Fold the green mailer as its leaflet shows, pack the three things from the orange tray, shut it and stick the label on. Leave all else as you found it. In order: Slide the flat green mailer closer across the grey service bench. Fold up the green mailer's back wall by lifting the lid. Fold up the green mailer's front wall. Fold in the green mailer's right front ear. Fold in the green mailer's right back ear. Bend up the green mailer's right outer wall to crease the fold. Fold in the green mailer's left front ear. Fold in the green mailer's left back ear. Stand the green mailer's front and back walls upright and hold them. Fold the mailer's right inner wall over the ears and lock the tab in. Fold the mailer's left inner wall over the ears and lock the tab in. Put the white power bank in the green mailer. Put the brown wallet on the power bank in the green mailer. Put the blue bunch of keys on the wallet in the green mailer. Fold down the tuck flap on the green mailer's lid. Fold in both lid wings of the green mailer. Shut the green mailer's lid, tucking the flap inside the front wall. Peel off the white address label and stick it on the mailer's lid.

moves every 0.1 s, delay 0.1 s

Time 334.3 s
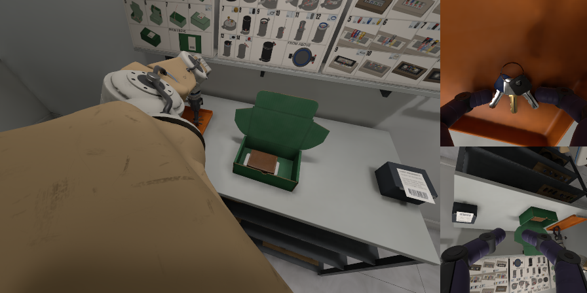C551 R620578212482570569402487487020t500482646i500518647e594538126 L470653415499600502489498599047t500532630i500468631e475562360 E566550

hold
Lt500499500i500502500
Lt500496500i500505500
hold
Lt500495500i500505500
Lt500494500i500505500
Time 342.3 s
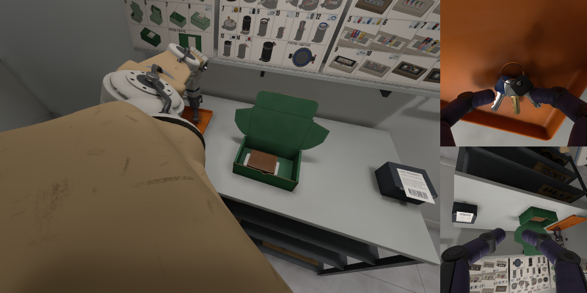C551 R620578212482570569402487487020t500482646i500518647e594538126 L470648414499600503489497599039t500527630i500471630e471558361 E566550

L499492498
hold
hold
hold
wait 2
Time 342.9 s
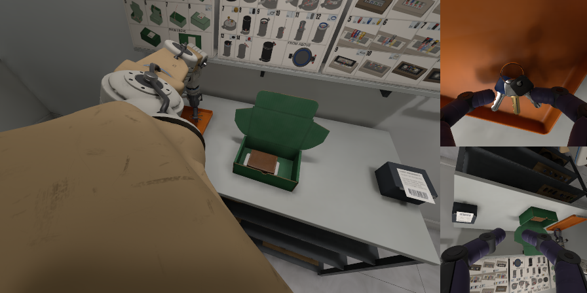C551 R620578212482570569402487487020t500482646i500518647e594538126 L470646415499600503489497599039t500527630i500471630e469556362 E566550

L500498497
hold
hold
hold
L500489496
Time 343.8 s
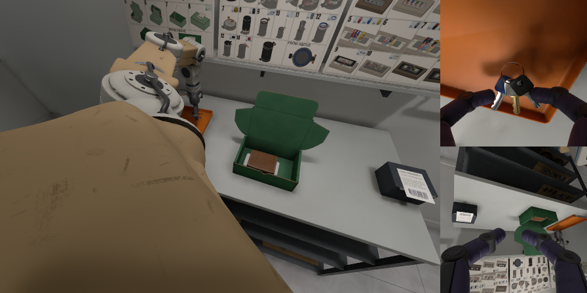C551 R620578212482570569402487487020t500482646i500518647e594538126 L471641412500600502488498599039t500527630i500471630e460550362 E566550

L516486463500492500500
L518487459499490499500
L518488457499490499500
L518489458499490499500
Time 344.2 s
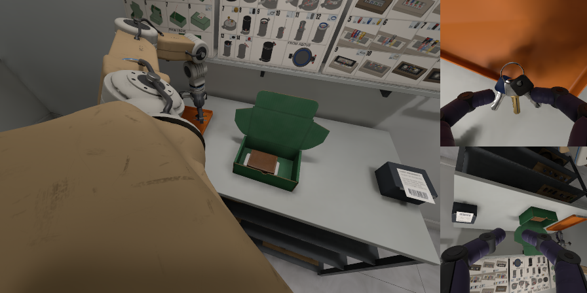C551 R620578212482570569402487487020t500482646i500518647e594538126 L478635398499600502477497597039t500527630i500471630e447542359 E566550

L518489458499490499500
L518489458498490499500
L519490458498490500500
L521491461498490500500
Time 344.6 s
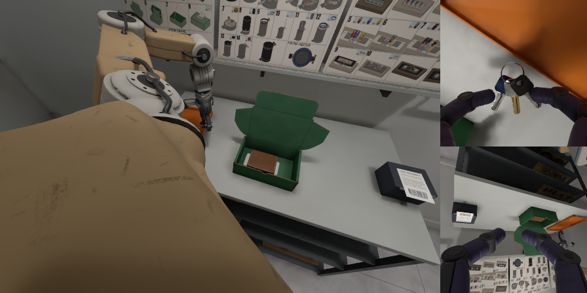C551 R620578212482570569402487487020t500482646i500518647e594538126 L485630382500600502463498593039t500527630i500471630e443539357 E566550

L523492463498491500500
L527493467498492499500
L529495471499493499500t500496499i500509497
L532497476499494500500t500498500i500506498
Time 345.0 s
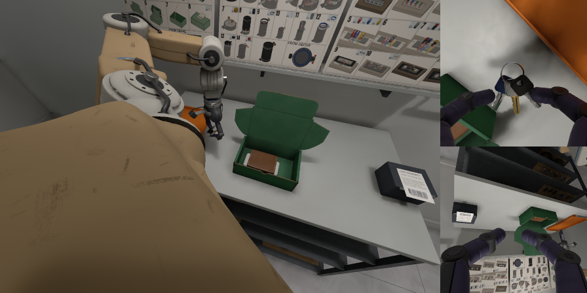C551 R620578212482570569402487487020t500482646i500518647e594538126 L495627367500600501451499587039t500527630i500471630e446540359 E566550

Re501500500 L535499479499494500500e537510510
L538499481499495500500e541506509
L539499484500496500500t500496499e543501507
L539500484500496500500t500496499i500503500e546499505
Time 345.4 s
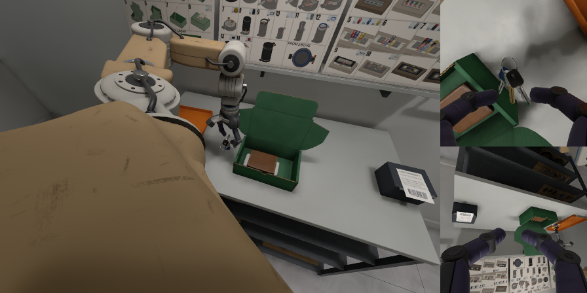C551 R620578212482570569402487487020t500482646i500518647e594539126 L510627358500600500444500583033t500526630i500476629e460545362 E566550

L538500485500496500500t500497500i500502502e544494502
L524499490t500498501i500503502e527496499
L508498496500499499500t500498501i500503502
Lt500497500i500504500
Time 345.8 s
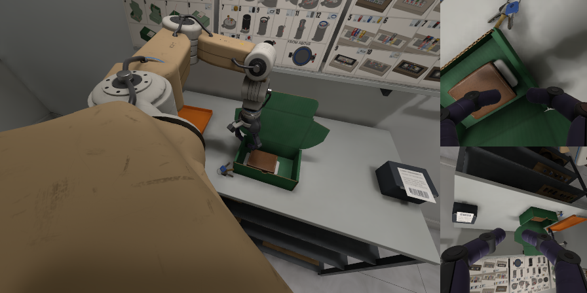C551 R620578212482570569402487487020t500482646i500518647e594538126 L524627353499600500440500580027t500522630i500478630e475543364 E566550

Lt500496500i500505500
Lt500496500i500505500
Lt500497500i500505500
R499499499 Lt500497500i500505500
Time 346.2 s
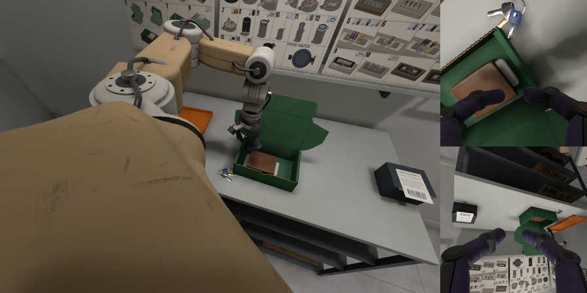C551 R620579212482570569402487487020t500482646i500518647e594539126 L525629352500600500439500579018t500518630i500483631e476544364 E566550

Lt500497500i500505500
Lt500496500i500505500
Lt500496500i500505500
Lt500496500i500505500
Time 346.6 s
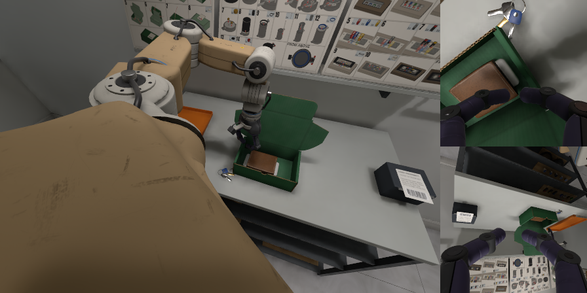C551 R620579212482570569402487487020t500482646i500518647e594539126 L525629352500600500439500579009t500515630i500489631e475544364 E566550

Lt500496500i500505500
Lt500496500i500504500
L494499496500505500500t500510500i500486500
L484501490500516500500t500513501i500483500e492494501
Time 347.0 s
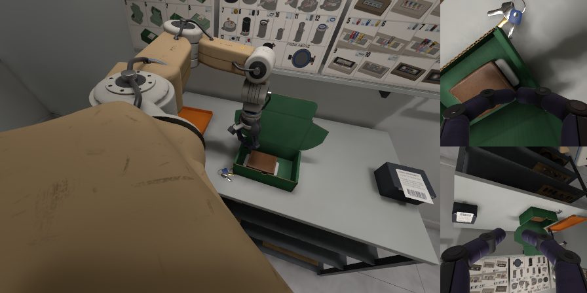C551 R620579212482570569402487487020t500482646i500518647e594539126 L525629352500600500439500579000t500510630i500494631e475544364 E566550

L476502485500524500500t500507500i500490500e488491501
L473501482500527500500t500507500i500490500e485494500
L474503482500527500500t500506500i500493500e485497500
L475506482499527500500t500508501i500492500e487501499
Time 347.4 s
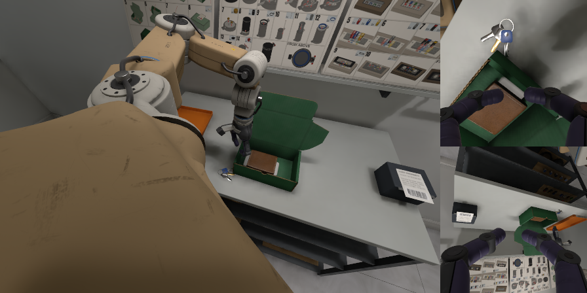C551 R620579212482570569402487487020t500482646i500518647e594539126 L517629347500600501465500594023t500520631i500480631e470542364 E566550

L479510483499525501500t500505500i500494500e492506499
L483516485500523501500t500505500i500495500e497509500
L488522487500522500500t500505500i500495500e503508500
L492527488500521500500t500504500e507509501
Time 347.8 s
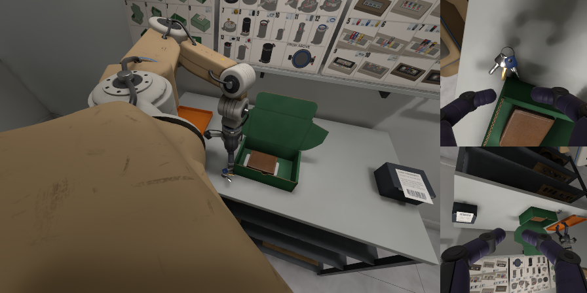C551 R620579212482570569402487487020t500482646i500518647e594539126 L509633341500600500497500600038t500528631i500473631e466544363 E566550

L495524491500516500500t500502499e508511500
L497513495e504507500
hold
hold
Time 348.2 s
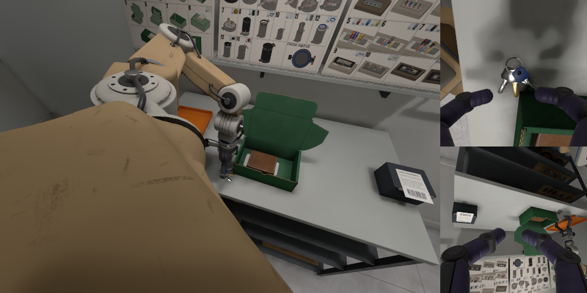C551 R620579212482570569402487487020t500482646i500518647e594539126 L506644337499600500524500597047t500532630i500469631e468547363 E566550

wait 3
L500499500
hold
L499499500
hold
L499499500
L500500500
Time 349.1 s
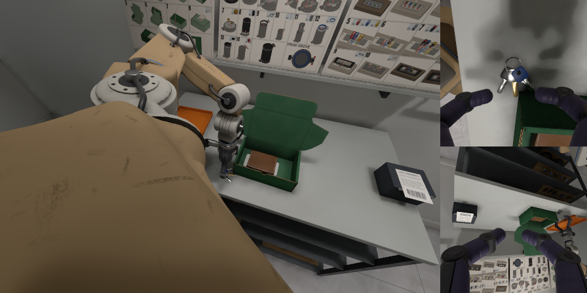C551 R620579212482570569402487487020t500482646i500518647e594539126 L506644337500600500523500597047t500532630i500469631e468547363 E566550

L500507501
L501516502
L501519502
L500517502
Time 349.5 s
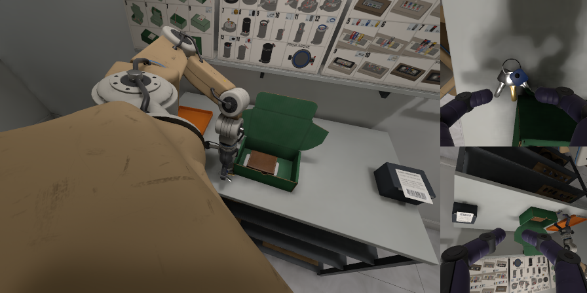C550 R620579212482570569402487487020t500482646i500518647e594539126 L506648338500600500523500597047t500532630i500469631e469549363 E566550

L499514501
L499512500
L499507499
hold
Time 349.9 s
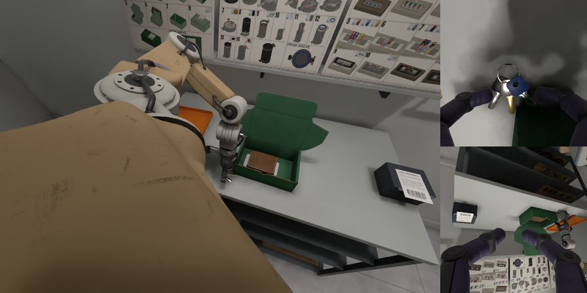C551 R620579212482570569402487487020t500482646i500518647e594539126 L507655338499600500523500597047t500532630i500469631e471552363 E566550

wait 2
L500499500
L500500500
hold
L499500500i500499500
hold
L499500500
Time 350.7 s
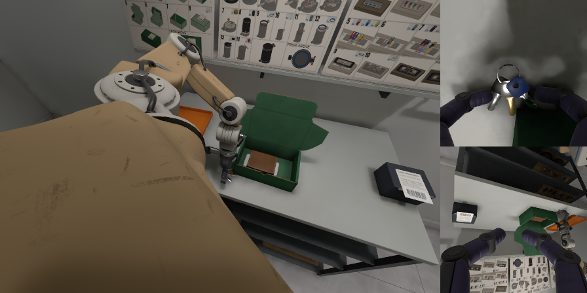C550 R620579212482570569402487487020t500482646i500518647e594539126 L507655338500600500523500597047t500532630i500469630e471552363 E566550

hold
L499500499
hold
Li500499501
L499500500
hold
Li500498502
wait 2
L499499499
L499497499500499499500
L498498497
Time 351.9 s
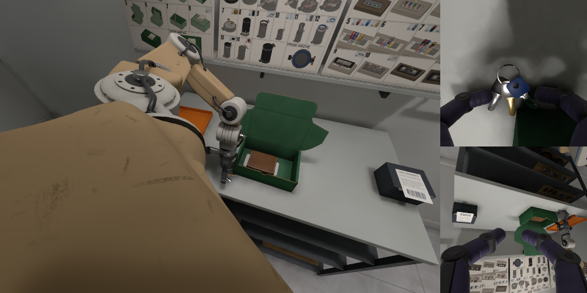C550 R620579212482570569402487487020t500482646i500518647e594539126 L507656338500600500523500597047t500532630i500469630e471552363 E566550

L498499496
L498501497i500500499
L499502499i500501499
hold
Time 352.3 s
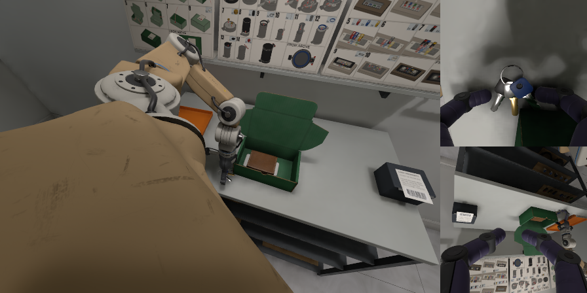C550 R620579212482570569402487487020t500482646i500518647e594539126 L506656337500600500522500597048t500532630i500467631e471553363 E566550

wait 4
L499500499
hold
hold
L499500500i500501501
hold
L499501500
hold
L499500500
hold
hold
Lt500496500i500505500
hold
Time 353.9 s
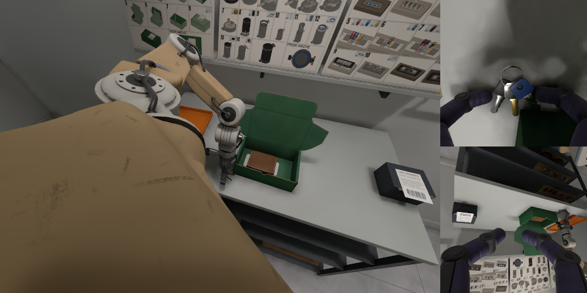C550 R620579212482570569402487487020t500482646i500518647e594539126 L506656337500600500522500597048t500533630i500468630e471553363 E566550

Lt500501501i500501500
Lt500499500i500504499
Lt500498500i500505499
Lt500497499
Li500505499
Lt500496499i500507499
hold
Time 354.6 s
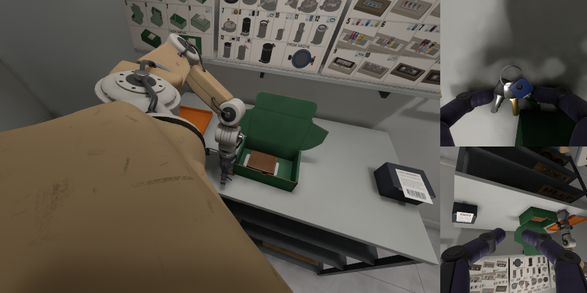C550 R620579212482570569402487487020t500482646i500518647e594539126 L506656337501600500522500597044t500531630i500470630e471553363 E566550

hold
L499500500
hold
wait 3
L499498500
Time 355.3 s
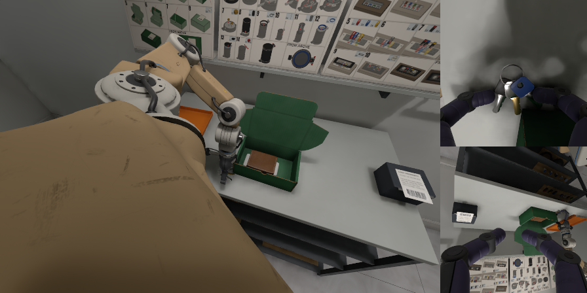C550 R620579212482570569402487487020t500482646i500518647e594539126 L506656337501600500522500597041t500530630i500471630e471553363 E566550

L499496500
L498494500
L498493500
L497493501
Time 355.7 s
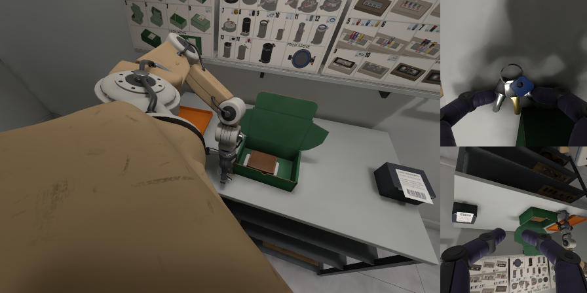C551 R620579212482570569402487487020t500482646i500518647e594539126 L506655337501600500522500597040t500529630i500472631e470552363 E566550

L497493501t500496499i500505498
L498495501
hold
hold
